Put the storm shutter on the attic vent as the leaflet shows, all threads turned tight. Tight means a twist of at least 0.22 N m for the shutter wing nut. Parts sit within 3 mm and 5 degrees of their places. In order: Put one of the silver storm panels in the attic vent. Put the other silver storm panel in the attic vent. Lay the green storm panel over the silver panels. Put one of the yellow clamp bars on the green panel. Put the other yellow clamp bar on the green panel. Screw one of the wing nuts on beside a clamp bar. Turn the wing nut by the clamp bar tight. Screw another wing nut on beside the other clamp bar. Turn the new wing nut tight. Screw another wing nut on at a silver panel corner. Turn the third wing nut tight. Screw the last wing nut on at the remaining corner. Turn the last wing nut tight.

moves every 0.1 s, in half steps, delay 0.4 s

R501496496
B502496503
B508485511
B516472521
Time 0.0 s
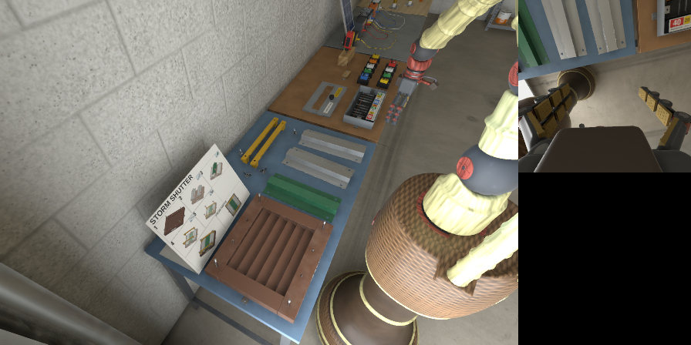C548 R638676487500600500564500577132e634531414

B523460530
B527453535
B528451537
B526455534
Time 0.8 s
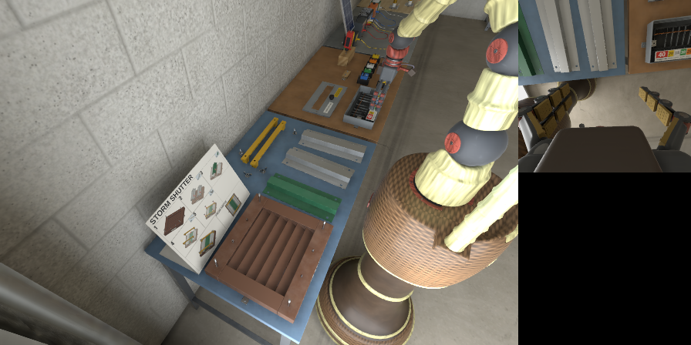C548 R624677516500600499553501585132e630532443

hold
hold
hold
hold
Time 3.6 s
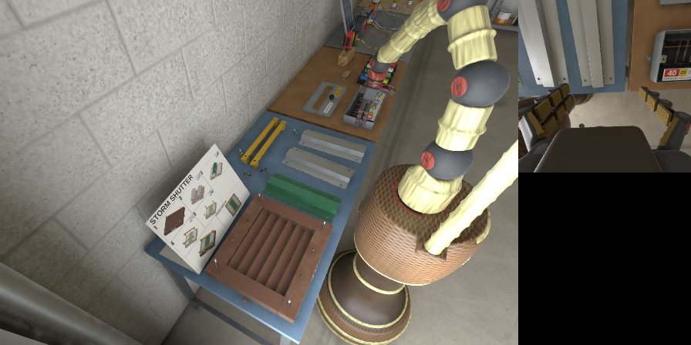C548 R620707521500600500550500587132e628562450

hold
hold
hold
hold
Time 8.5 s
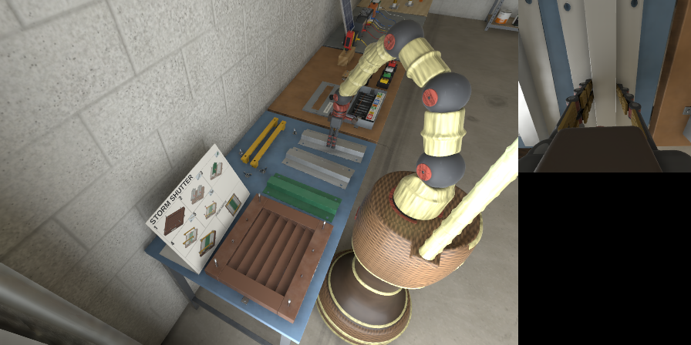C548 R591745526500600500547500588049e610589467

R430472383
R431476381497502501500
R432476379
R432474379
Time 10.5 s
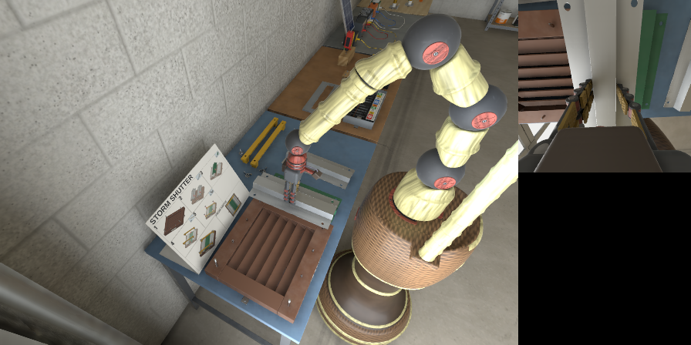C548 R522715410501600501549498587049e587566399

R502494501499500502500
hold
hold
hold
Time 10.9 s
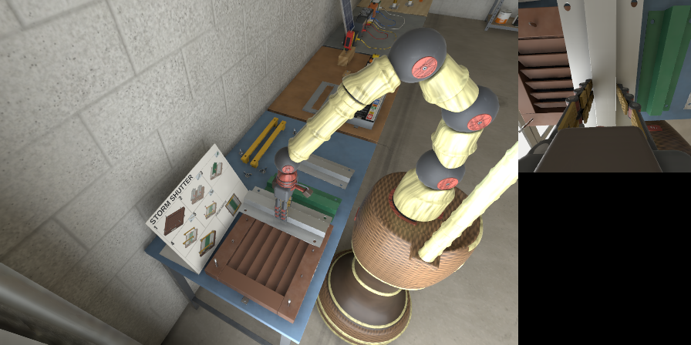C548 R516720400501600500550499587049e582569397

R501498503
hold
hold
hold
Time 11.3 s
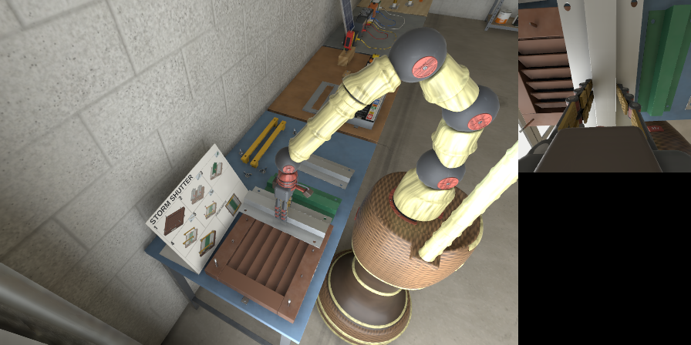C548 R516720400501600500550500587049e582569397

R504500500
R507504499
R508508497
R505508498
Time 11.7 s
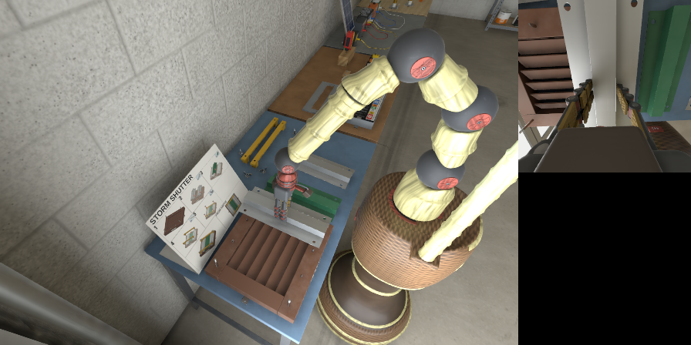C548 R516720400501600500550500587049e581569397

R504508500
R502510501
R502512501
R504512502
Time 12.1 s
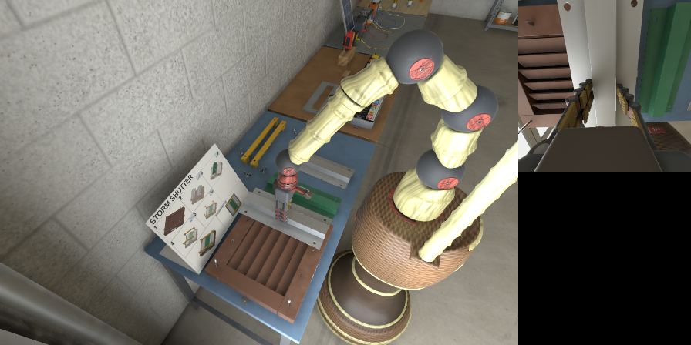C548 R517722400501600500550499587049e580570397

R504504502
hold
hold
hold
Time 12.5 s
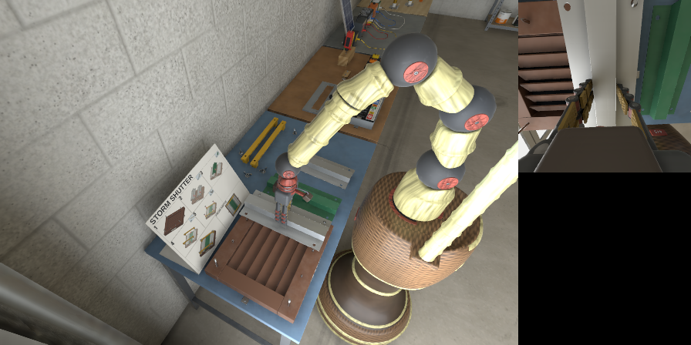C548 R517726400501600500550499587049e578572397

hold
hold
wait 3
R504498500
R504500500
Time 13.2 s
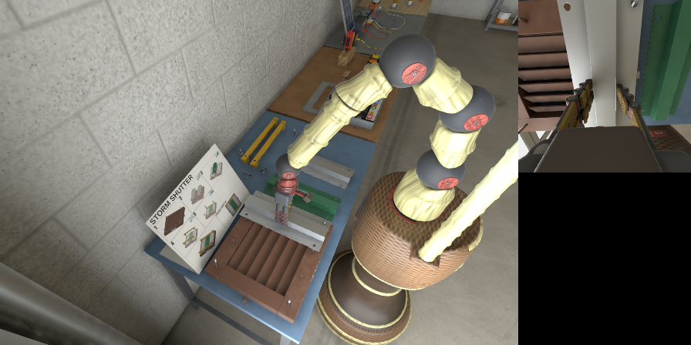C548 R517726400501600500550500587049e578572397

R504502502
R502502501
R502504501
R502504501
hold
R504496502
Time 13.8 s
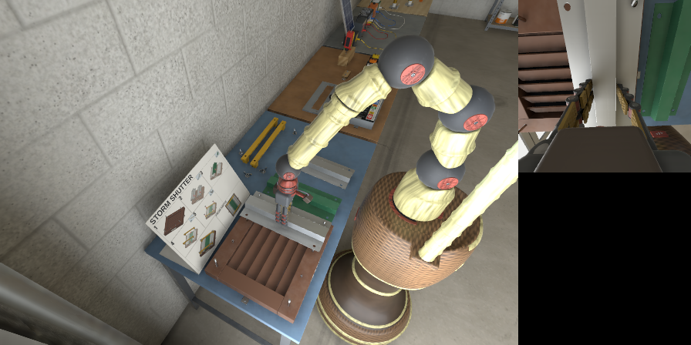C548 R517727400501600500550500587049e577573397

hold
hold
R503510499
R503526499
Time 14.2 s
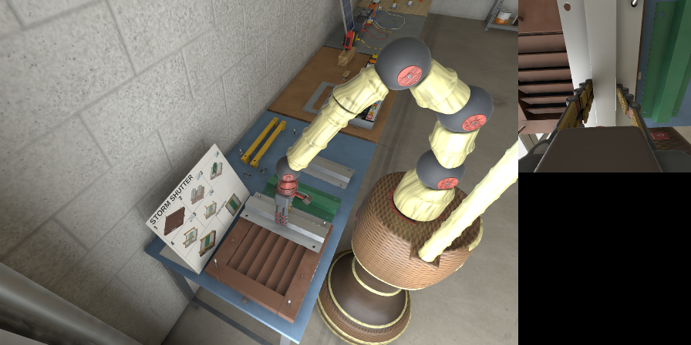C548 R517729400501600500550500587049e576573397

R503534499
R502530501499500502517
R506522502
R504512502
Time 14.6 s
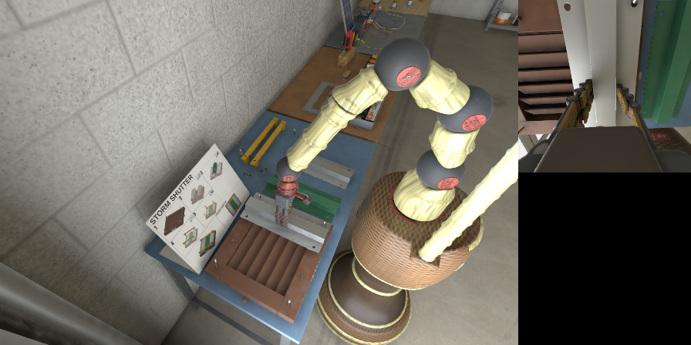C548 R517732400501600500550499587049e574575397

R503504499
hold
R502498501
hold
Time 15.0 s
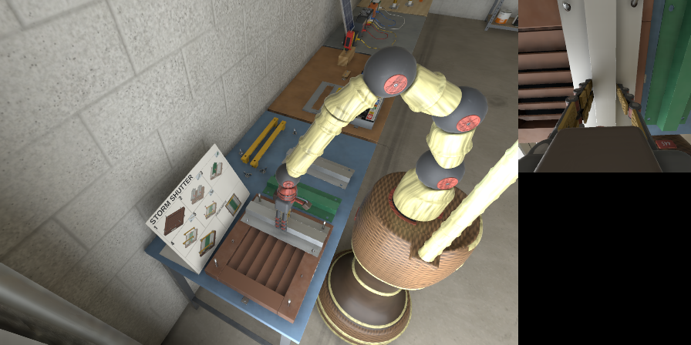C548 R517738400500600500550500587053e571578397

R504496502
hold
hold
hold
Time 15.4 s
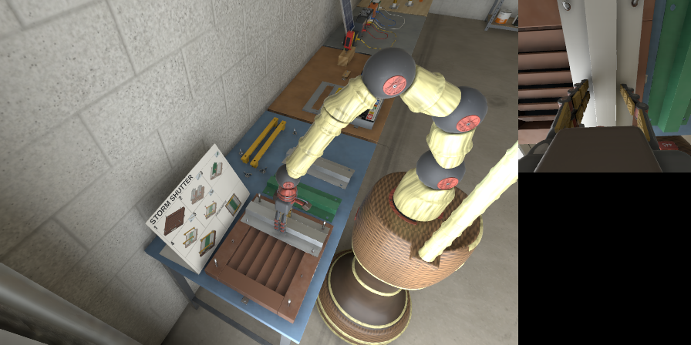C548 R517738400500600500550500587066e570579397

R507470509
R517444522500500500506
R536438553
R556452583
R566474600501502498500
R567492607
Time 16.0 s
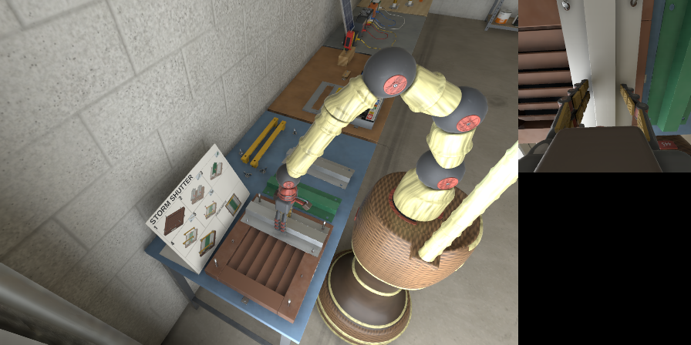C548 R517735401500600500550500587066e575575398

R572502607501502498500
R571504609
R573504610503502499500
R571504609503502499500
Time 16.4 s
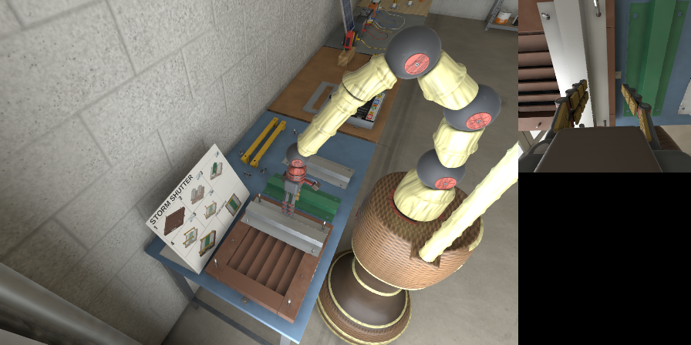C548 R529727418500600499550500586072e585569407

R572504607503502499500
R571504609503502499500
R573504610503502499500
R573506610503502499500
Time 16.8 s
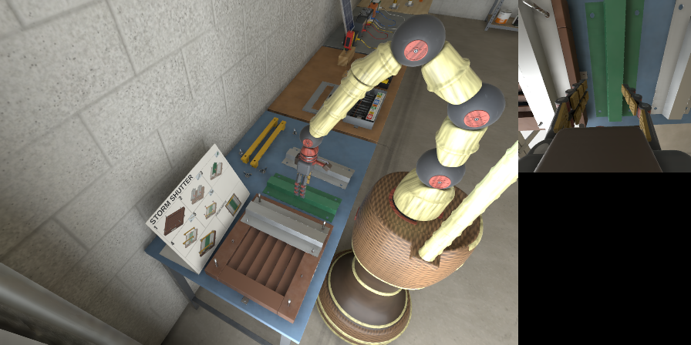C548 R543728441500600499552501586072e592569418

R570506606503502499500
R566504600
R554502582503502497500
R540502559
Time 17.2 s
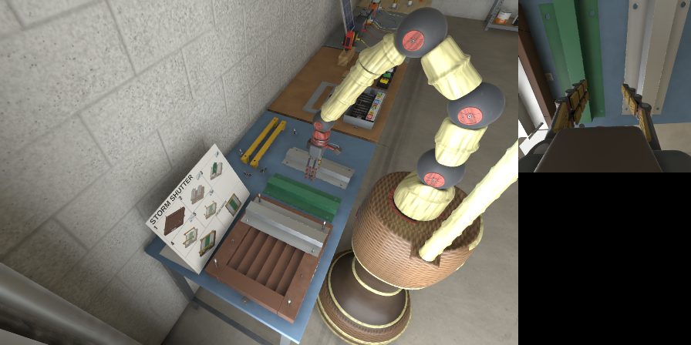C548 R558729463499600499553501585072e598570430

R520500530
R507498509503500499500
hold
hold
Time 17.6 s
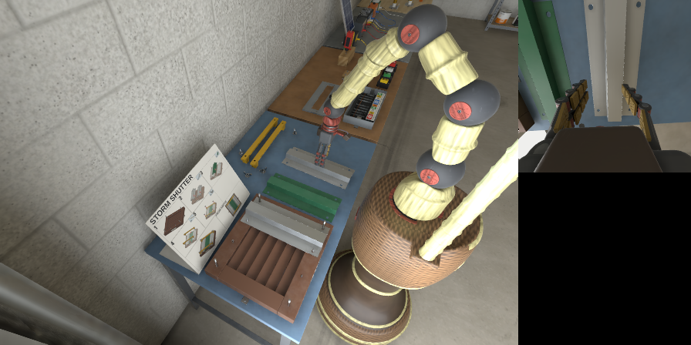C548 R570730483500600499554501584072e603572439

hold
hold
hold
R499498497
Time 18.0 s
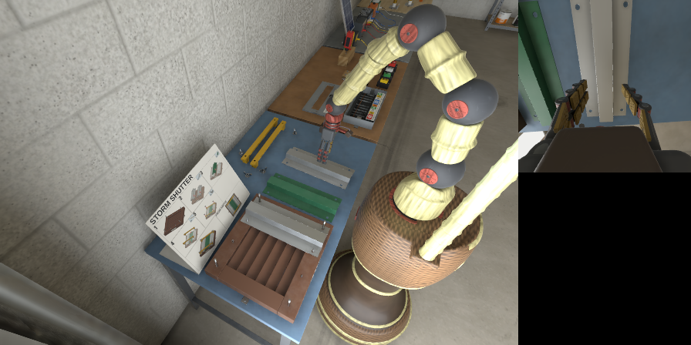C548 R572730485500600500554500584072e603572440

hold
hold
hold
R488524508
R474548515
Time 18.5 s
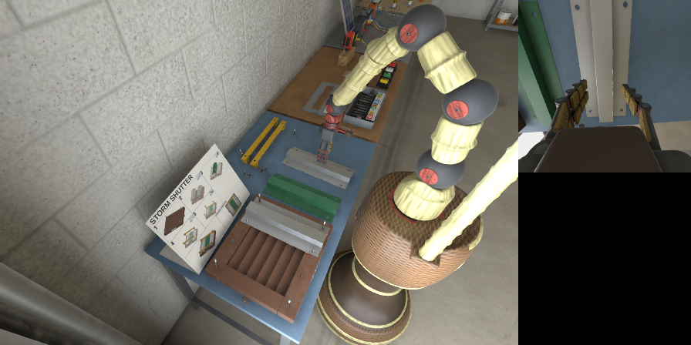C548 R571731485500600500554500584072e603572440

R473562517
R481556514500500500460
R493548506501500503460
R498538499501500503460
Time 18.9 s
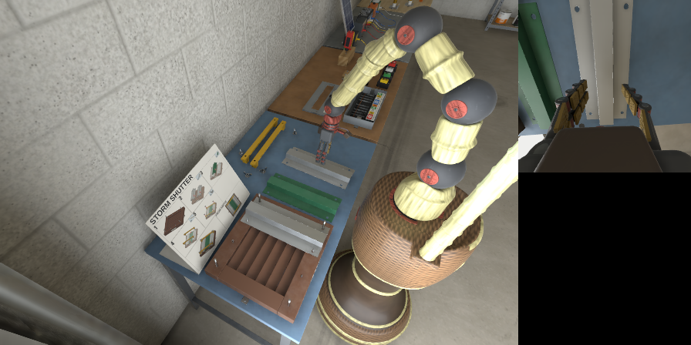C548 R569736487500600500554500584072e599577444

R502522496
R502506496500500500460
R501498498502500501460
R501496498502500501460
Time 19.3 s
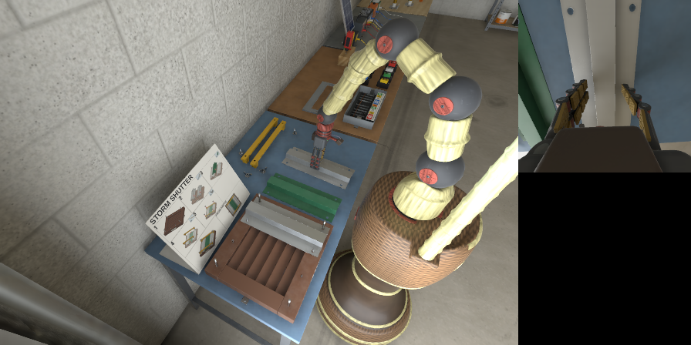C548 R566747489500600500554500584065e594584450

R501496498500500500490
R501496498500500500490
R501496498500500500490
hold
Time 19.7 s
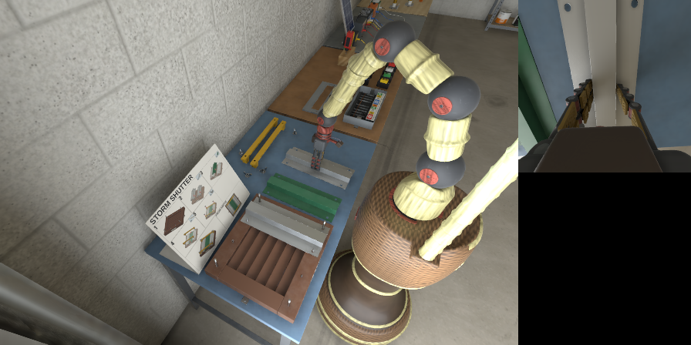C548 R566748489500600500554500584049e593585451

hold
R490486478
R478472456
R462452427
R450438409500498500500
R444434398
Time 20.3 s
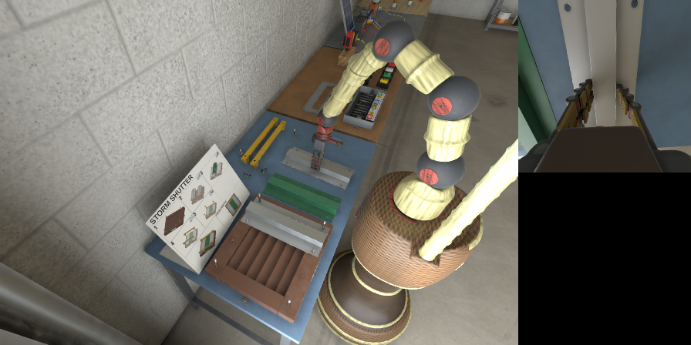C548 R566748488500600500554500584049e593585450

R445434396
R445434396497498501500
R442434397
R442436397
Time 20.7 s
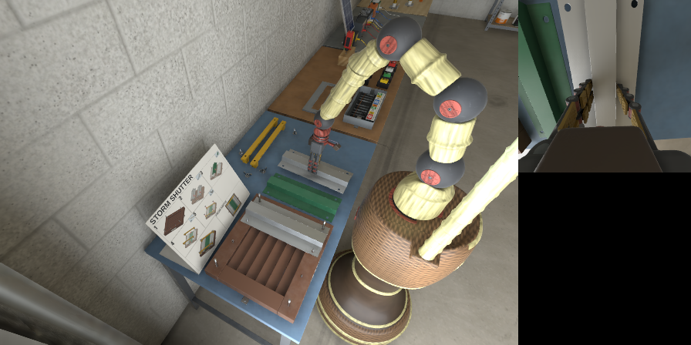C548 R557739473500600501554499584049e591576435

R443440395497498501500
R441444394
R441450390497498501500
R439456389
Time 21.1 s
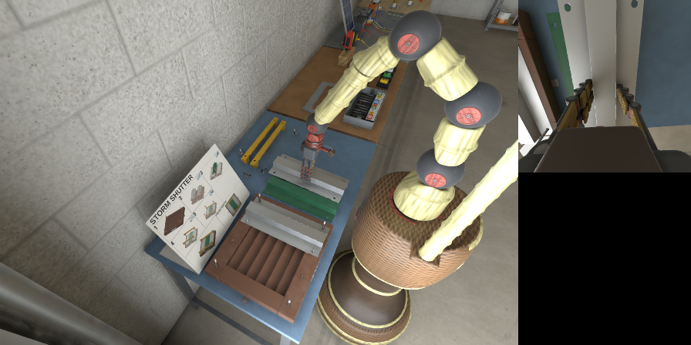C548 R545726451500600501553499585049e593568418

R439464389
R437472388497498501500
R436478385
R437488384
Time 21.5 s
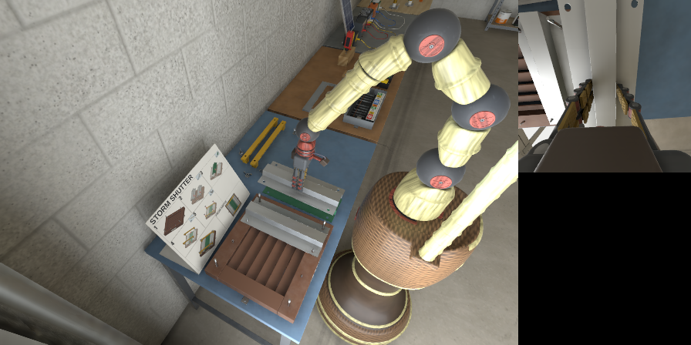C548 R532716428500600501552499585049e593564406

R437494384497498501500
R437500384
R436504385
R436506385497498501500
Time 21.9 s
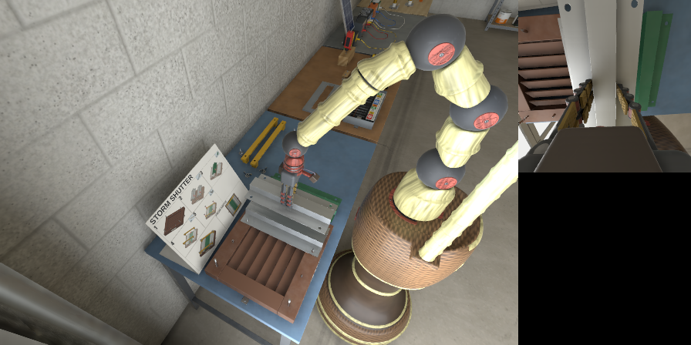C548 R519711404500600501551499586049e588565396

R436508385
R438512386497498503500
R444518393
R457524418
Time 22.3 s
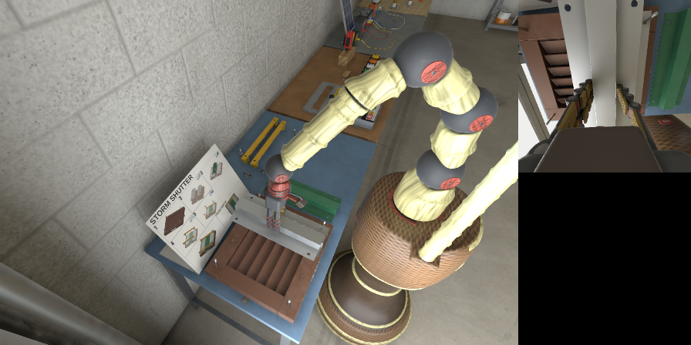C548 R505713379501600501551499586049e577570386

R472528449
R488518477
hold
R500492500
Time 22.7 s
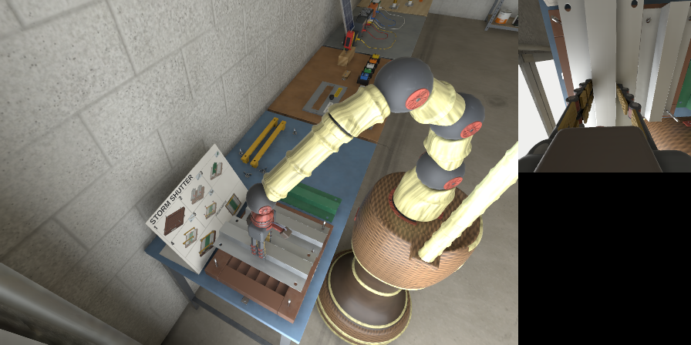C548 R492717356500600500550499587049e567578376

hold
hold
R502502501
R504506502
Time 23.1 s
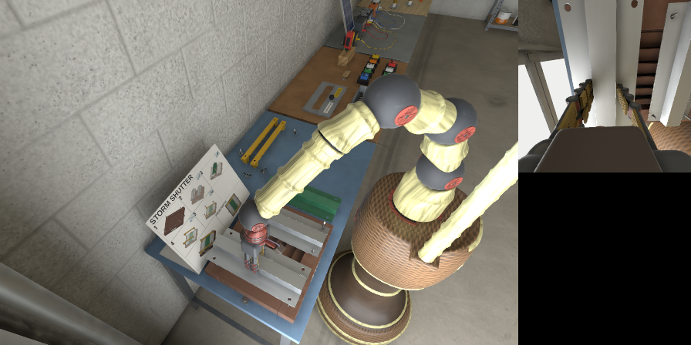C548 R489721352500600500550501587049e565581374

R504506502
R504504502
R502506501
R502508501
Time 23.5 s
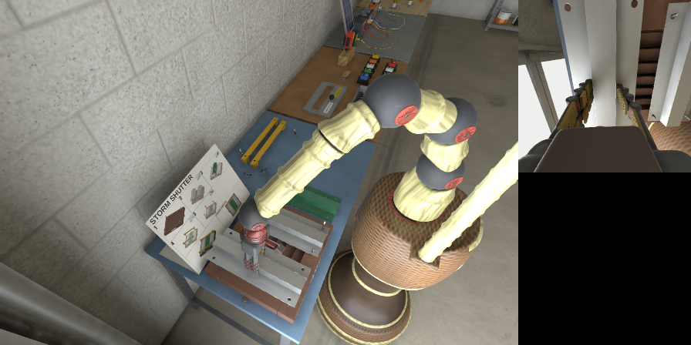C548 R489721352500600500550500587049e565581374

R502508501
R504508502
R504504500
hold
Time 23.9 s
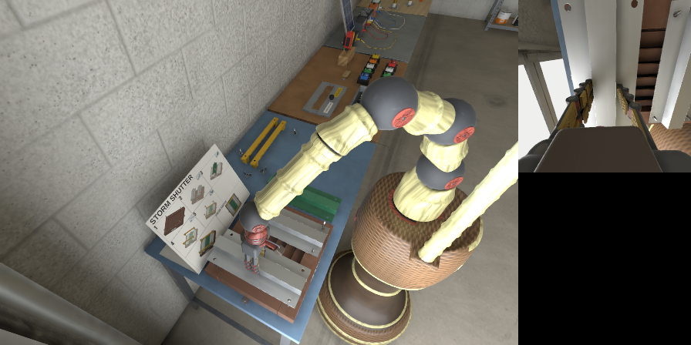C548 R489724352500600500550500587049e563583373

hold
hold
hold
hold
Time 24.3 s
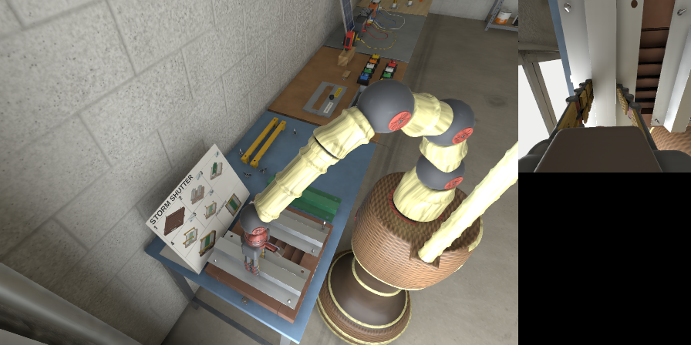C548 R489726352500600500550501587049e563584373

R506494502
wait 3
R501496503
R501500503
R501502503
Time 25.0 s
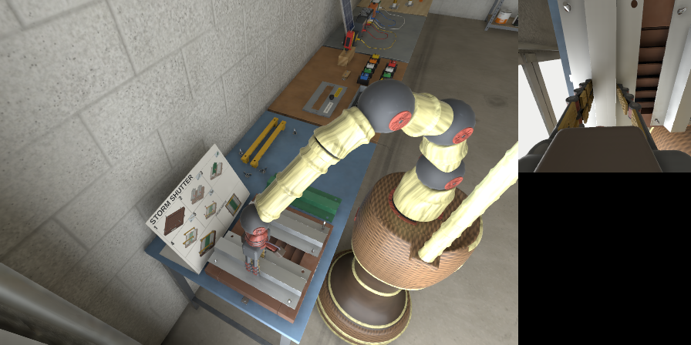C548 R490726352500600499550501587049e563583373

R502502501
R502504501
R504504500
hold
hold
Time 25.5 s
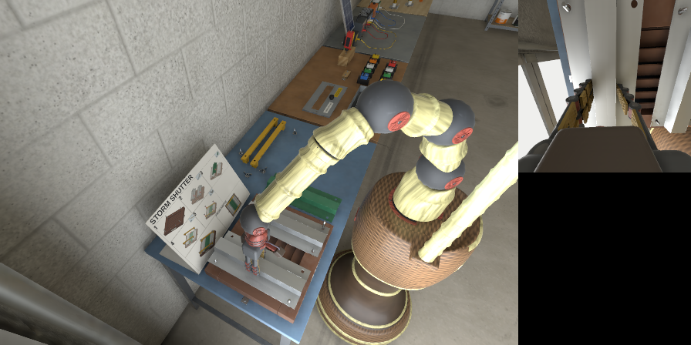C548 R490727352500600499550501587049e562584373

R502494501
hold
R502498501
R502510501
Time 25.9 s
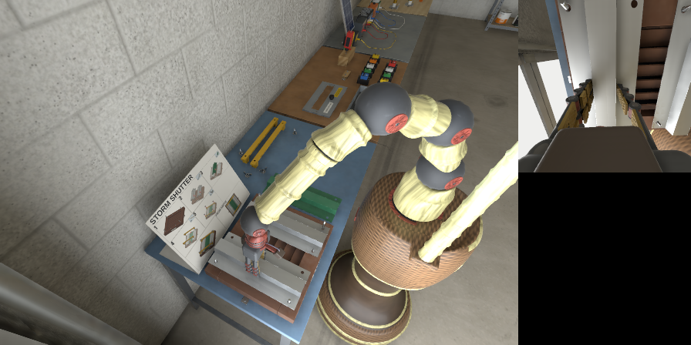C548 R490729352500600500550501587049e562585373

R504522502
R504530502
R502530501500500500517
R502524501
R502512501
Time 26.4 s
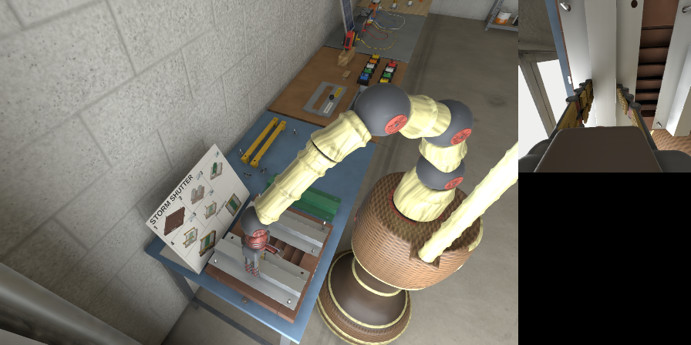C548 R490731352500600500550501587049e560587373

R504502502
hold
hold
hold
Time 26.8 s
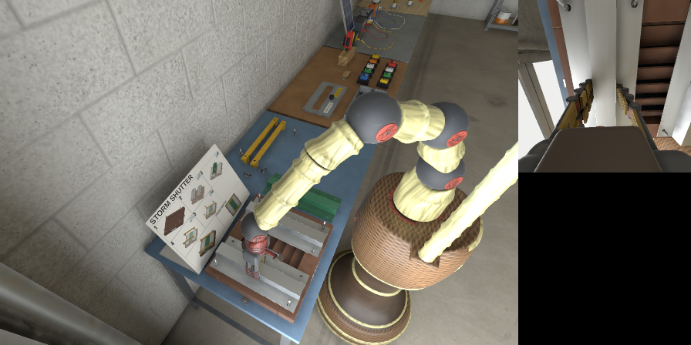C548 R489738352500600500550500587049e557590372

hold
hold
R509468508
R518440523500500500506
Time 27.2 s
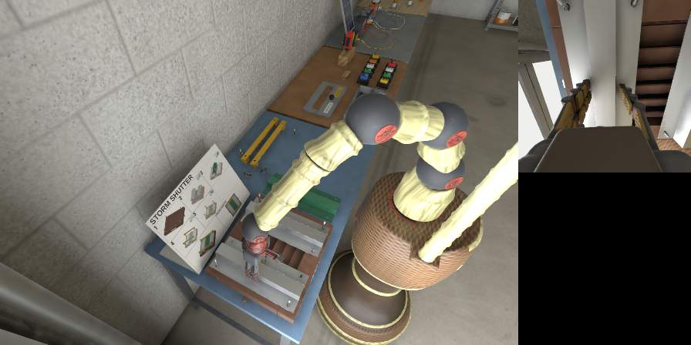C548 R490738352500600500550500587066e557590372

R537432555
R558448588
R570468606
R572484611
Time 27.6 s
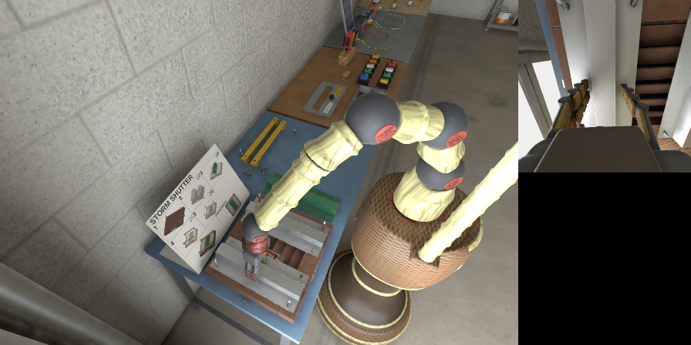C548 R490735353500600500550500587066e561586374

R574496612
R575498610503502499500
R575498610
R576496613
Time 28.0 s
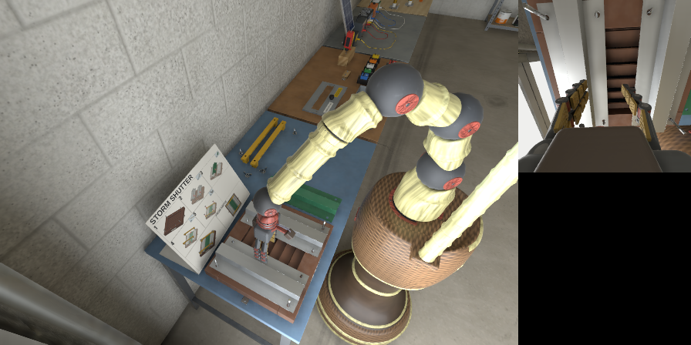C548 R502726372499600499550501587072e571576385

R575498615
R576498613
R576498613
R574498612
